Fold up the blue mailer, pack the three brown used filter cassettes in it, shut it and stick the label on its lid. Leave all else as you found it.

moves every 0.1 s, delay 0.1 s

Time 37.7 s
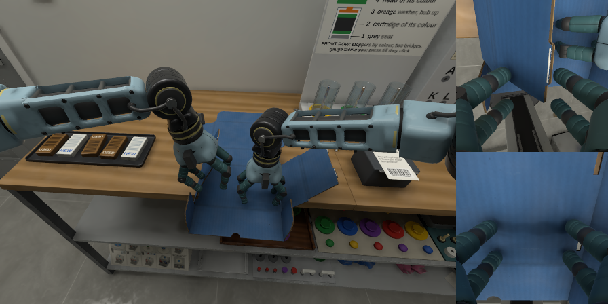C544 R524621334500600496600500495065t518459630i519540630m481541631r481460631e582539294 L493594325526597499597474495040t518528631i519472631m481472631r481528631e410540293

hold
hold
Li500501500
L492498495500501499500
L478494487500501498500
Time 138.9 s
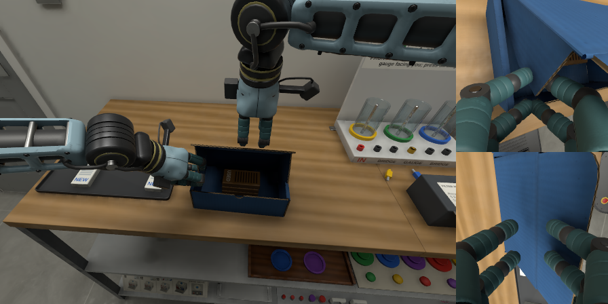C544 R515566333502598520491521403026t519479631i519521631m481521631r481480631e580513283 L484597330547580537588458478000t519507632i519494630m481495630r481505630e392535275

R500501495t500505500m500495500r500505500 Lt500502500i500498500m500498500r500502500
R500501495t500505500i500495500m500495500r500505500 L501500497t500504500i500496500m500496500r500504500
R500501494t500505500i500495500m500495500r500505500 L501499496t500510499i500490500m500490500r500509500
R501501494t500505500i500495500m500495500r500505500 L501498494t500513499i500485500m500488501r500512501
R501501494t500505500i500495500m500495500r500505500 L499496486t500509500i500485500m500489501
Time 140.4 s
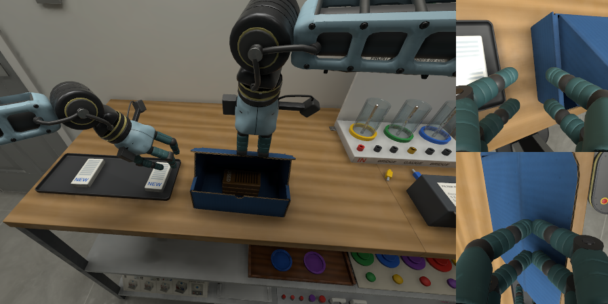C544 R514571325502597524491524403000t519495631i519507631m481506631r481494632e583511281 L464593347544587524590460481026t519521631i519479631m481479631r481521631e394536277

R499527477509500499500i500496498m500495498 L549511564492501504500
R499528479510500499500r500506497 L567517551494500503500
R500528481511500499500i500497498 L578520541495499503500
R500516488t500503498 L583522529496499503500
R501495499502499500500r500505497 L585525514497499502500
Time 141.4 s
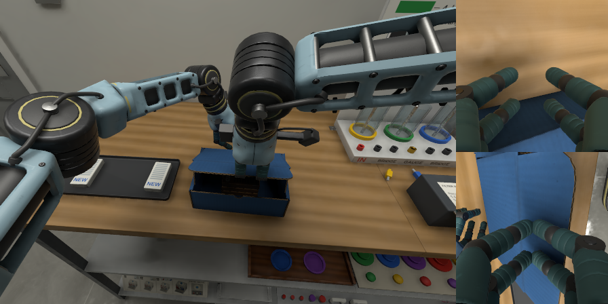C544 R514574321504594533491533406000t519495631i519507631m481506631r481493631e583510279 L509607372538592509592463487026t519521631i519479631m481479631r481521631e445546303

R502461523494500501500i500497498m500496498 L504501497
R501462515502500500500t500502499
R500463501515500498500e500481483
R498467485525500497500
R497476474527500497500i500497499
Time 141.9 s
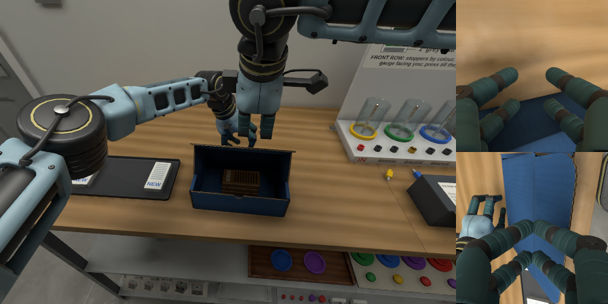C544 R514557328504594534491534406000t519495631i519508630m481506631r481493631e582505275 L513609370539592510592463487026t519521631i519479631m481479631r481521631e447546303

R497486474521499498500
R498494483r500504498
Rm500497498
R500500497501500500500 L500500500
hold
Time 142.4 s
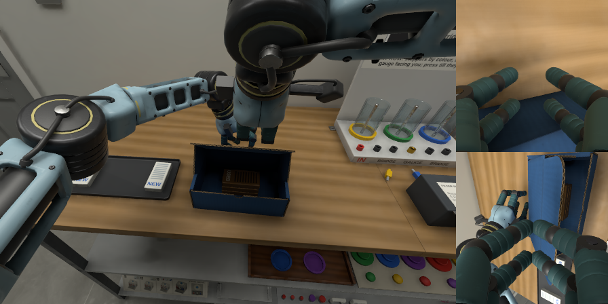C544 R514552322505584554493554416000t519495631i519508630m481506631r481493631e584501270 L513609371539592510592463487026t519521631i519479631m481479631r481521631e448547304

R500499498
hold
hold
L500499498
hold
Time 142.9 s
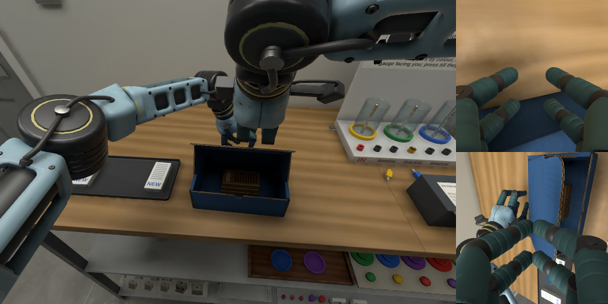C544 R514552322505584554493555417000t519495631i519508630m481507630r481494631e584501270 L513609371539592510592463487026t519521631i519479631m481479631r481521631e448547304

hold
hold
R499508493 L500499495
R499517488 L499499491
R499524486 L499499487
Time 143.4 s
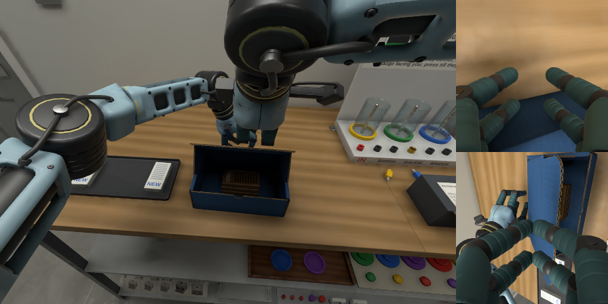C544 R514553321505584554492554416000t519495631i519508630m481507630r481494631e584501270 L513609370539592510592463486026t519521631i519479631m481479631r481521631e447546304

R499526487500501500500 L499499486
R499522493 L499500489
R500519499 L500500493500501500500
R500518498
R500520494
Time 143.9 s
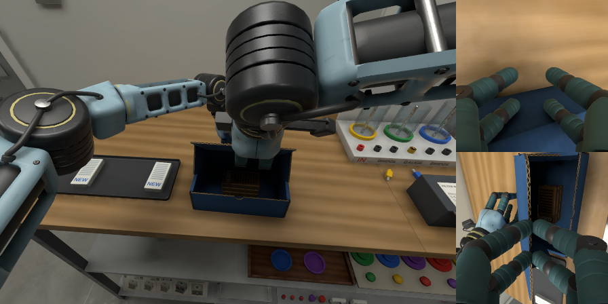C544 R514563319505584554492555417000t519495631i519508630m481507630r481494631e584502271 L513609367539592510592463486026t519521631i519479631m481479631r481521631e443544303

R499525488t500506498i500490496m500490496r500509496
R499532488t500514493i500477487m500477487r500523487e494502505 L500500499
R499538490t500512494i500478488m500479488r500520488
R499541495t500507497i500486493m500486493r500513493
R500543502t500503500i500492497m500492497r500506498
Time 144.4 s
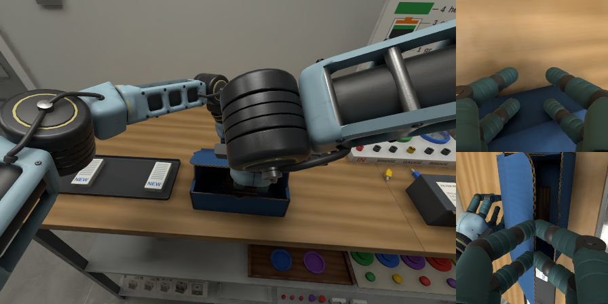C544 R513573314505584554492555417000t519499628i519507630m481506630r481497629e582502273 L513608367539592510592463485026t519521631i519479631m481479631r481521631e443545304

R501542510t500502500i500492497 Lr500501500
R502539515
R502534518t500503499
R503530523i500490496m500488495r500506497
R503525526t500505498i500488495m500486494r500508497
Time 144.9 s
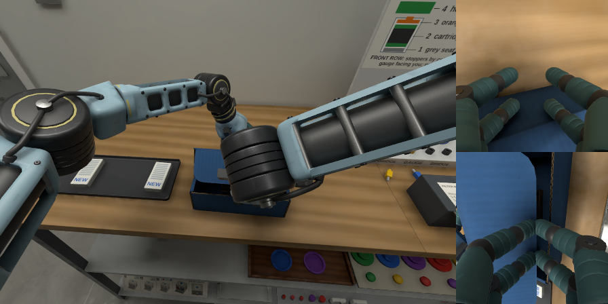C544 R513588318505584554492554416000t519498630i519509631m481509632r481498629e578507278 L513608367539592509592463486026t519521631i519479631m481479631r481521631e443544303

R503517520t500506497i500486494m500485493r500509496
R502509512t500507497i500485493m500483493r500511495
R501503504t500508496i500484492m500482491r500512494
Ri500483492m500481491r500513494
Rt500509496i500481491m500480490r500514493
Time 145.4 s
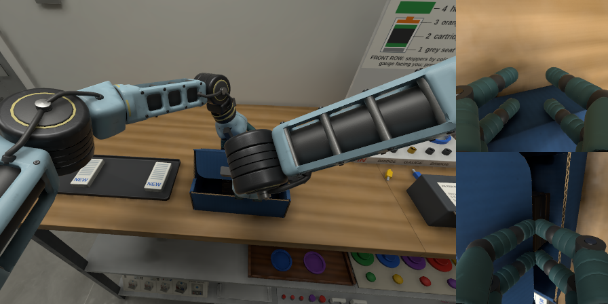C544 R514594324505584554492554416000t519498630i519509631m481508632r481498630e577511282 L513608367539592509592463486026t519521631i519479631m481479631r481521631e443544303

Rt500510495i500480490m500479489r500515492
R500500494t500506497i500484492m500483491r500511494e497497498
R499499485501500500500t500491501i500500498m500499497r500494500
R497493475502500500500t500477502i500519500m500519500r500475502
R497482470503500499500t500474501i500526500m500526499r500470501
R497471470504500499500t500476500m500523500
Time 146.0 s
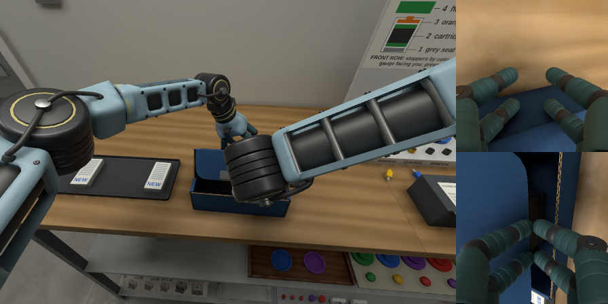C544 R514593321505583555492555417005t519490630i519511631m481511631r481491630e577509281 L513608366539592509592463486026t519521631i519479631m481479631r481521631e443544303

R497462475505500499500t500480498r500483499
R498457483506500499500t500486499r500488500
R499454491506500499500t500497500r500491500
R501456502506500499500t500504501r500497500e509487482
R502461513505500499500r500502500
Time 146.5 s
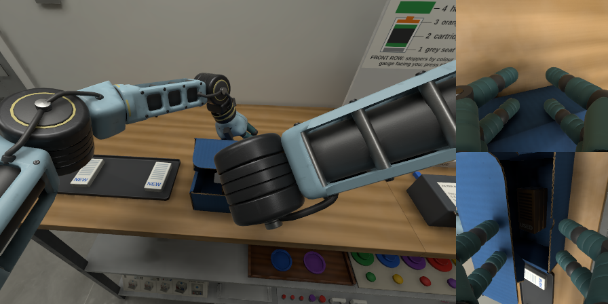C544 R513577312506579561493561421056t519462630i519534631m481534631r481462631e579501273 L513608366539592509592463486026t519521631i519479631m481479631r481521631e443544303

R503470524505500500500r500504500
R504481534505500500500
R504494536
R504507532503500499500
R503518524
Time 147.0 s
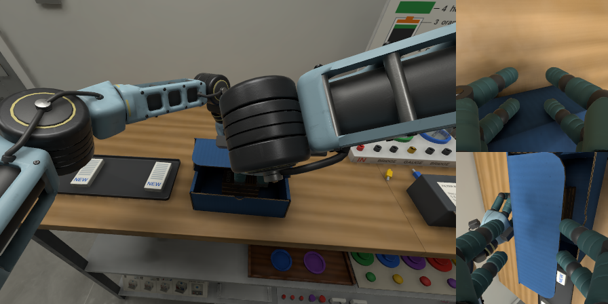C544 R514568322506575565493566425052t519466631i519534631m481534631r481465631e581501272 L513608366539592509592463486026t519521631i519479631m481479631r481521631e443544303

R502526516500500500500 Lm500500499
R501529512497500501500
R501531510494500501500e495513514 Lm500499500
R501531510492500501500
R501529508490500501500
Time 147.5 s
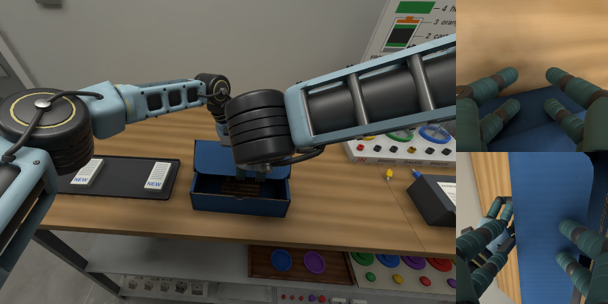C544 R515578330506577563493563423052t519466631i519534631m481534631r481466631e579507278 L513608366539592510592463486026t519521631i519479631m481479631r481521631e443544303

R501527506489500501500
R501525503490500501500
R500524500492500501500
R500523497494500501500m500500501
R500522495
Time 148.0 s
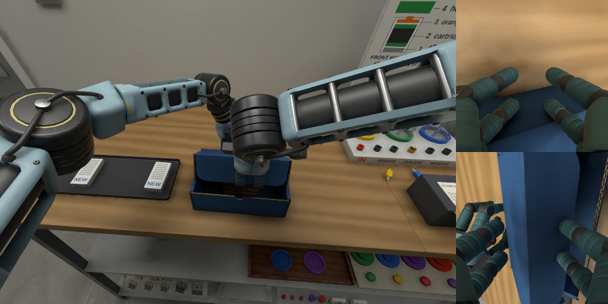C544 R515588332505585552492553415053t519466631i519534631m481535631r481466631e579511282 L513608367539592510592463486026t519521631i519479631m481479631r481521631e443544304

R499521493
R499518493
Rm500498500 Lr500500501
Ri500498500r500502500 Lm500500501
Rt500505499i500492499m500492498r500508499
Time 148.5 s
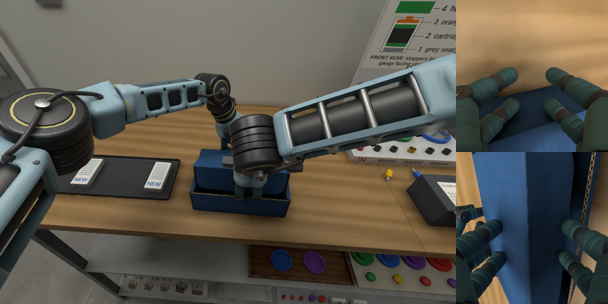C544 R515595330505586550492550414055t519465631i519536631m481537632r481465631e578514284 L513608367539592510592463486026t519521631i519479631m481479631r481521631e443544304

Rt500507499i500490499m500490498r500510499
Lm500501500
Lr500500499
Rm500495500
Rt500503500i500495499m500496500r500506500 Lm500501499
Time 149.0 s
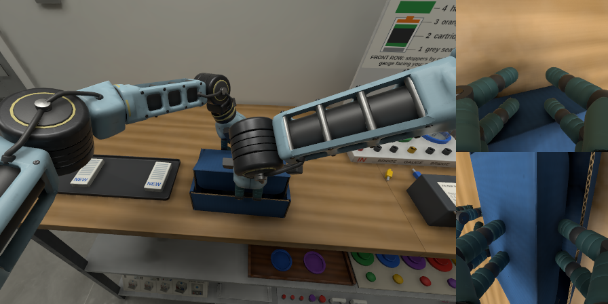C544 R515596330505586550492550414048t519468630i519532631m481532631r481468630e578514284 L513608366539592509592463486026t519521631i519479631m481479632r481521632e443544303

Rt500501500i500498499m500499500r500503500
R500503496492500501500t500500501i500499500m500501500r500501500
R499507492481500502500t500499500i500501500
R499511490471500503500m500501500r500501500
R499513491466500504500r500501500
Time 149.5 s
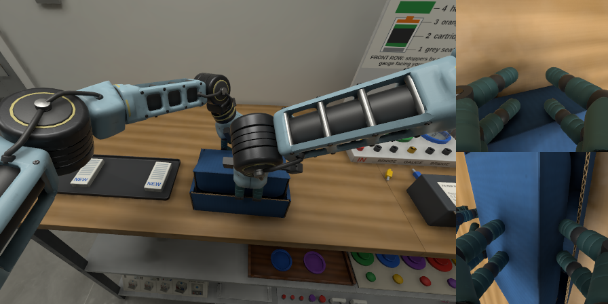C544 R515597329504590544491545411051t519466631i519534631m481534631r481467631e579516285 L513608367539592510592463486026t519521631i519479631m481480631r481521631e443544304

R499514493467500504500t500502500i500498500m500498500r500502500
R499513495471499504500t500504500i500495500m500495500r500506500
R499510496479499503500r500506500 Lm500499500
R499506497t500502500i500498500r500504500
R500503498494500501500t500498500i500503500m500501500r500499500
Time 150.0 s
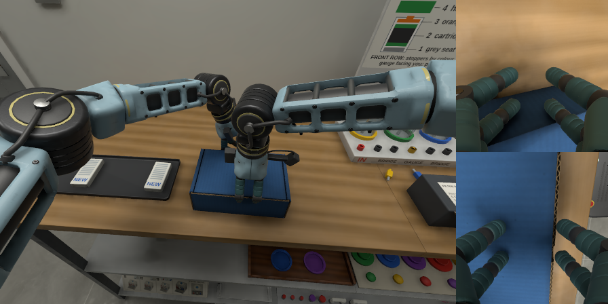C544 R514602326501600505491505401046t519468631i519531631m481532631r481467631e580526290 L513608366539592510592463486026t519521631i519479631m481479631r481521631e443544303

R500502498t500497500i500504500m500503500r500498500
hold
Rt500497501r500499501
hold
R500500500500500500500t500497501r500499501
hold
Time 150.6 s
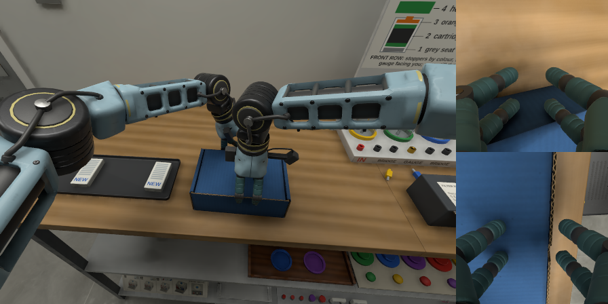C544 R514602326500600501490501400050t519467631i519534631m481534631r481466631e580527291 L513608367539592510592463486026t519521631i519479631m481479631r481521631e443544304

Rt500496501 Lm500500501
hold
Rt499497500
R500501499
R500502499
R500504499499500500500r500498500
R499504499498500500500t500499500 Lm500501499
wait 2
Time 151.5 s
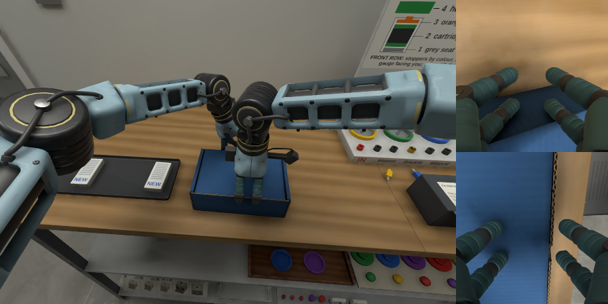C544 R514602326500600501490501400053t518464631i519534631m481534631r481466631e580527291 L513608367539592510592463486026t519521631i519479631m481479631r481521631e443544304

R500504499t501500500
Rt501500501
hold
R500498498t500501501 L497495503
R500485498 L491486509
R499471498503500500500 L478474515m500499500
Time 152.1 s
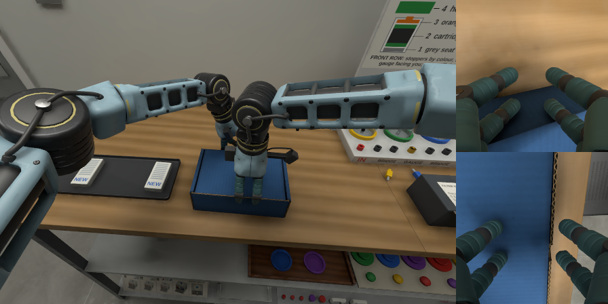C544 R514602326500600500490501400053t519465632i519534631m481534631r481465631e579527291 L513608367539592510592463486026t519521631i519479631m481480631r481521631e443544304

R498460500514499499500t500501500r500501500 L459462515
R496459502526499498500 L441457506
R495465506535499497500t500500499 L427462493
R493471508540499496500 L420471480
R493476510543498496500 L417478470500500501500
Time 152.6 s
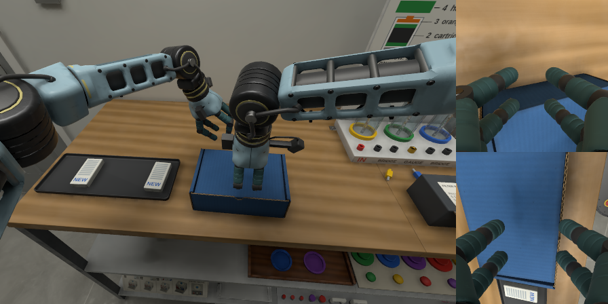C544 R513588328502596527491528404052t519466631i519534631m481534631r481466631e581518286 L494594370539592510592463486026t519521631i519479631m481479631r481521631e432539301

R494478510544498496500 L420483461501499503500e426484462
R494479510545498496500 L426486450503497508500
R494479510545498496500 L436490438506495514500
R494479511545498496500e460485494 L448494427510493520500
R495482510539498497500e462491497 L460497423512492523500
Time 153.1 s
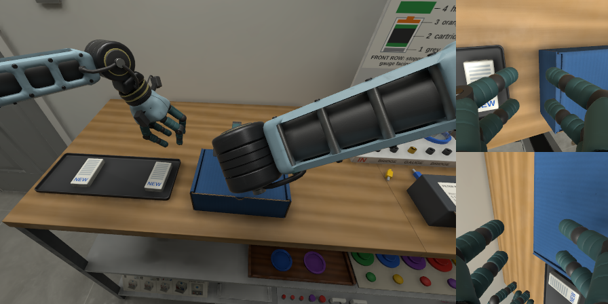C544 R511579334506563578496578437052t519466631i519534631m481534631r481466631e574506279 L464588352530594516595472488026t519521631i519479631m481479631r481521631e403532285

R497488506526498499500 L470499428512492523500
L480499443510494519500
R501498500505500500500 L489500465506496513500
hold
hold
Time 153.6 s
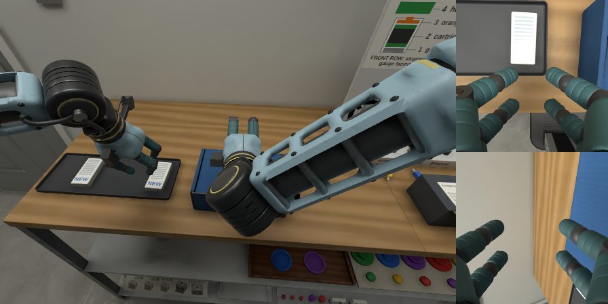C544 R510575337505538592498593462052t519466631i519534631m481534631r481466631e565504279 L453587330504595532600498494025t519521631i519479631m481479631r481521631e389530269

hold
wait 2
R501499499
L502499499
L503500499
hold
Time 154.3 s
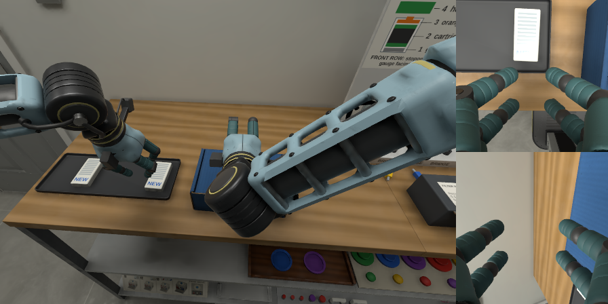C544 R510575337505538592498593462052t519466631i519534631m481534631r481466631e564504278 L453587329502595531600500495025t519521631i519479631m481479631r481521631e389529268

hold
hold
hold
B499499500
B497494500
B494486500
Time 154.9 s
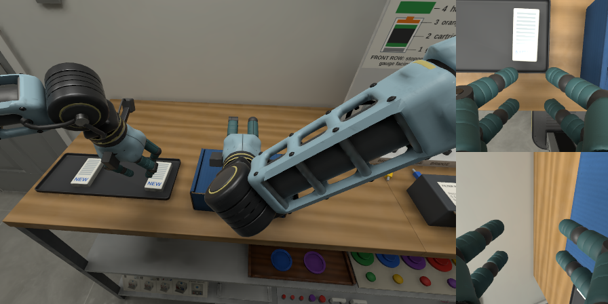C544 R510575337505538592498593462052t519466631i519534631m481534631r481466631e565504278 L453588329502595531600500495025t519521631i519479631m481479631r481521631e390529268

B491478500
B488471500
B485464499
B482458499
B479452500
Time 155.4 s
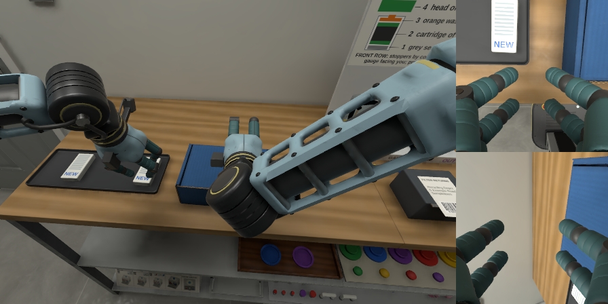C544 R510575336505538592498593462052t519466631i519534631m481534631r481466631e568504277 L454588329502595531600500495025t519521631i519479631m481479631r481521631e393529267

B477447500
B476442500
B474438499
B472435499
B471434499
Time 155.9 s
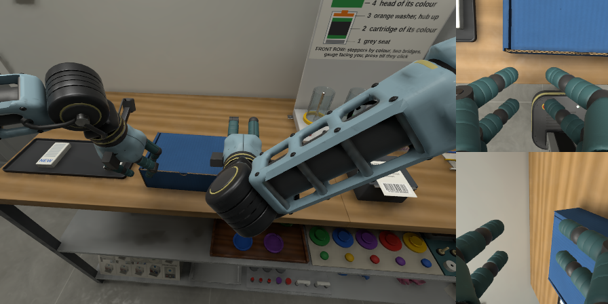C544 R510575337505538592498593462052t519466631i519534631m481534631r481466631e565504278 L454588329502595531600500495025t519521631i519479631m481479631r481521631e390529269

B472433500
B472433500
B471433499
B472435499
B473437499
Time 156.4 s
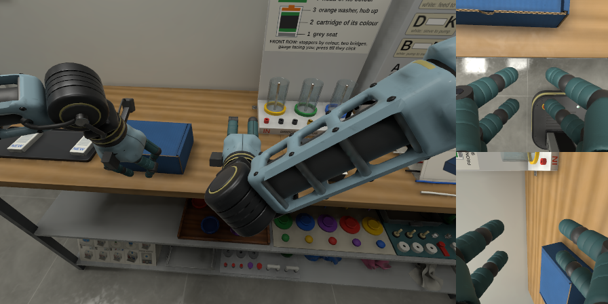C544 R510575337505538592498593462052t519466631i519534631m481534631r481466631e565504278 L453588329502595531600500495025t519521631i519479631m481479631r481521631e390529268

B475441500
B476445500
B479450500
B481455499
B484462499
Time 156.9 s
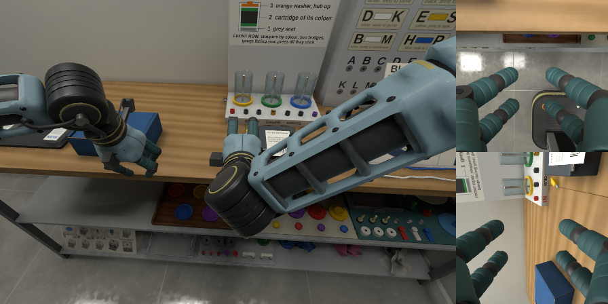C544 R510575337505538592498593462052t519466631i519534631m481534631r481466631e566504278 L453587329502595531600500495025t519521631i519479631m481479631r481521631e391529268

B487469500
B490476500
B493483500
B496491500
hold
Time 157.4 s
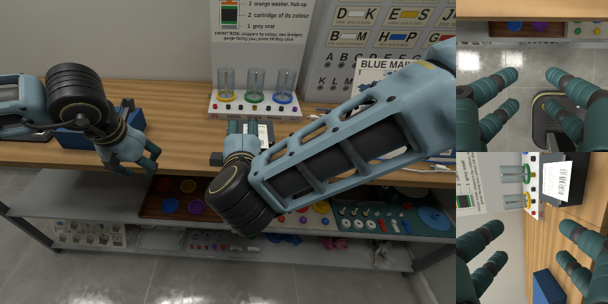C544 R509575337505538592498593462052t519466631i519534631m481534631r481466631e564504279 L453588329501595531600500495025t519521631i519479631m481479631r481521631e389529269

hold
hold
hold
hold
hold
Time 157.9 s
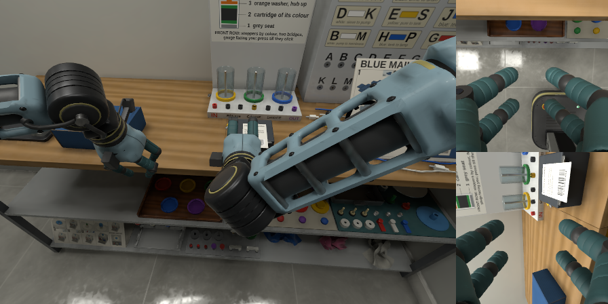C544 R510575337505538592498593462052t519466631i519534631m481534631r481466631e565504278 L453588329502595531600500495025t519521631i519479631m481479631r481521631e390529268

hold
hold
R511513502t500506500i500494500m500494500r500506500
R522526506t500512500i500488500m500488500r500512500
R531541514t500512500i500488500m500488500r500512500
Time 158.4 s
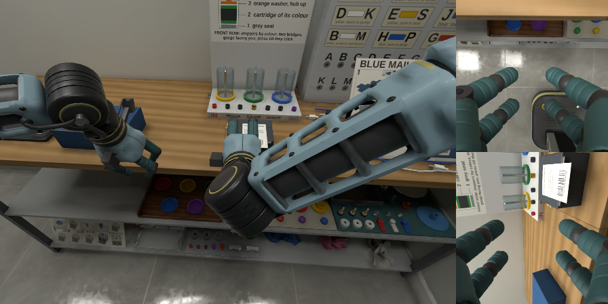C544 R510575337505538592498593462050t519467631i519533631m481533631r481467631e565504279 L453588329502595531600500495025t519521631i519479631m481479631r481521631e390529269

R532547523t500502499i500496499m500496499r500505499e505525520
R525548531t500510497i500484495m500483495r500517495e501529522
R517543536t500503500i500494499m500494499r500506499e496530521
R510537538t500512497i500483494m500483494r500518494e498532520
R506531535t500500501i500500501m500500501r500501501e505535519
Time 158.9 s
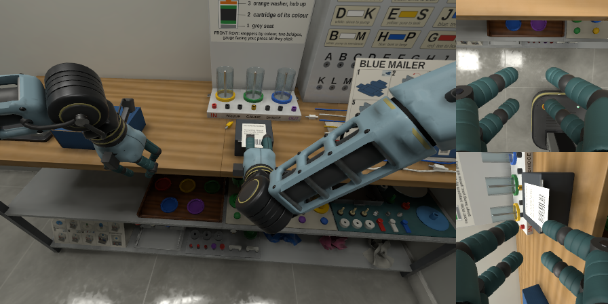C544 R520593347505538592498593462019t519481629i519516629m481515629r481484629e566514286 L453588329502595531600500495025t519521631i519479631m481479631r481521631e389529268

R503521525t500497502i500506503m500506503r500494503e507528514
hold
Rr500493502
hold
hold
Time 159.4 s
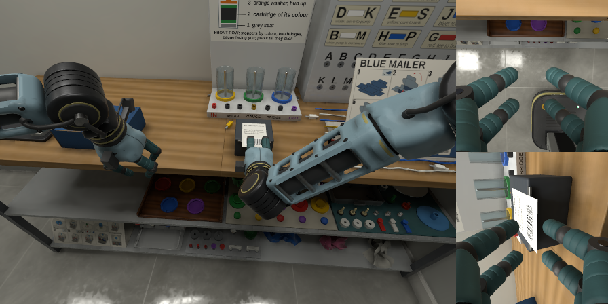C544 R521601356505538592498593462023t519480631i519519631m481518631r481482631e567523291 L453587329502595531600500495025t519521631i519479631m481479631r481521631e389529268

Rm500501500
R501502505
R502506514
R502510522
R502511525
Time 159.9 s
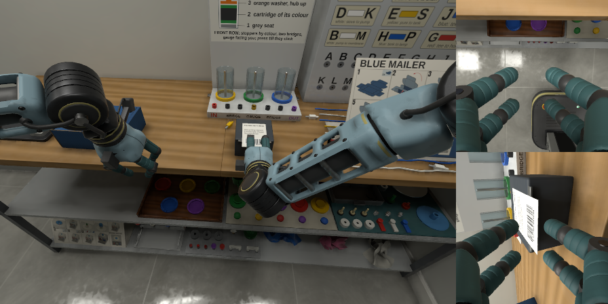C544 R521602358505538592498593462024t519480631i519520631m481520631r481480631e567524292 L453587329502595531600500495025t519521631i519479631m481479631r481521631e390529268

R502508520e502515506
R501504512
hold
hold
hold
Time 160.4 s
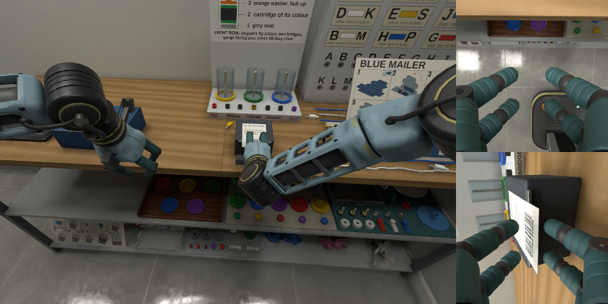C544 R521605365505538592498593462024t519480631i519520631m481520631r481480631e568529294 L453588329502595531600500495025t519521631i519479631m481479631r481521631e390529268

R501500499
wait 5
R502500500t500506500i500495500m500495500r500505500
R502501502
R502501503t500506500i500494500m500495500r500505500
R501500503t500506500i500494500m500495500r500505500
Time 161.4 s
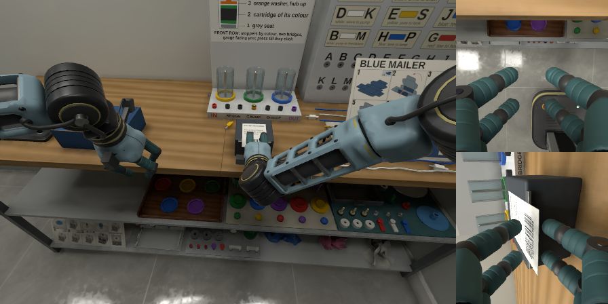C544 R522605366505538592498593462015t519485631i519516631m481516631r481484631e568529294 L453588329502595531600500495025t519521631i519479631m481479631r481521631e390529268

Rt500506500i500495500m500495500r500505500
R501498500t500506500i500494500m500495500r500505500
R501497499t500506500i500494500m500495500r500505500
R501496499t500505500i500494500m500495500r500505500
Rt500501500m500495500r500505500
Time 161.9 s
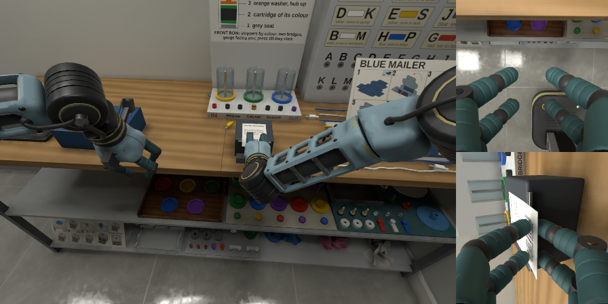C544 R522605367505538592498593462000t519493632i519509631m481510631r481490631e568529294 L453588329502595531600500495025t519521631i519479631m481479631r481521631e390529268

R501495500t500503498i500496498m500497499r500503499
R501486500t500507496i500492495m500493496r500507496
R501474499t500510495i500488493m500489494r500511494
R501461496i500487494m500489494r500511494e508476489
R500452490e509468484
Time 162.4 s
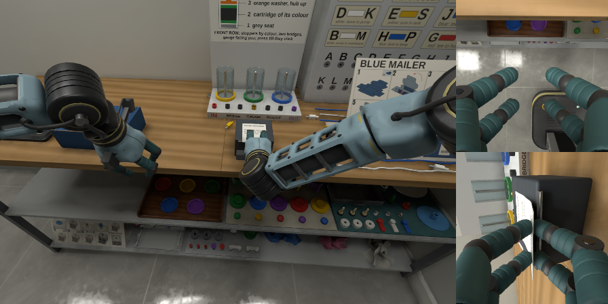C544 R522601367505538592498593462000t519494631i519507631m481506630r481494630e569527292 L453588329502595531600500495025t519521631i519479631m481479631r481521631e390529268

R499447475e511462478
R496447457e511459474
R488452441e505461473
R478459434e495467477
R469473438e483478485
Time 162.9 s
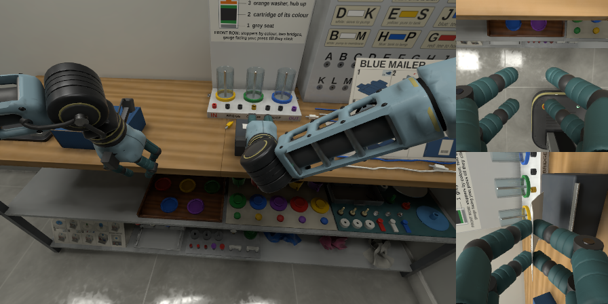C544 R520580353505538592498593462000t519495631i519506631m481506630r481494630e573509282 L453588329502595531600500495025t519521631i519479631m481479631r481521631e389529268

R466485449e475487493
R474494467
hold
hold
hold
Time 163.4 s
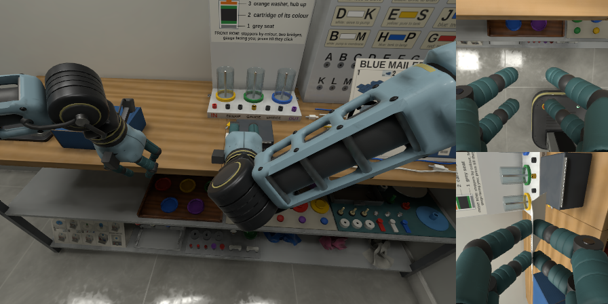C544 R510575338505538592498593462000t519495631i519506631m481506630r481494630e567506280 L453588329502595531600500495025t519521631i519479631m481479631r481521631e390529269

hold
hold
hold
hold
R500499499
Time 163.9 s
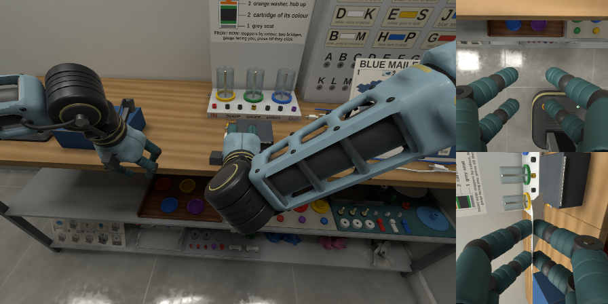C544 R510575338505538592498593462000t519495631i519506631m481506630r481494630e566506280 L453588329502595531600500495025t519521631i519479631m481479631r481521631e390529269

hold
hold
R500499499
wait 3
B501502500
B502506500
B505513500
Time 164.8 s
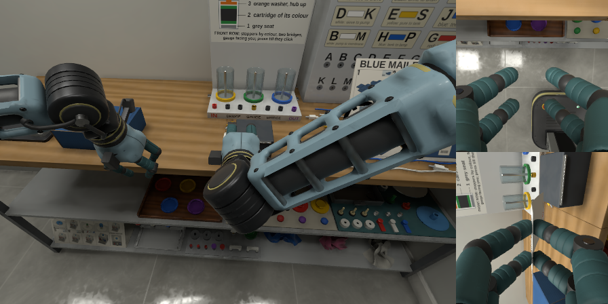C544 R509575338505538592498593462000t519495631i519506631m481506630r481494630e565506281 L453588329502595531600500495025t519521631i519479631m481479631r481521631e389529269

B508521499
B511529499
B513535499
B515541499
B517547499
